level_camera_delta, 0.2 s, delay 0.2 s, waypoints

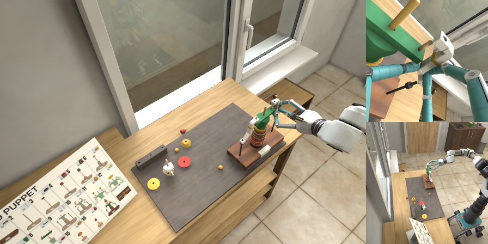R 325 735 668, -31 45 83, 80 -35 49, 5, tips 0 -19 198, 4 2 200, -3 2 200. Base. Camera 950, -5 76 65, 100 7 0

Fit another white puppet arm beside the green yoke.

R495500497500504501516t500517495i474486486m525485486 B500499500
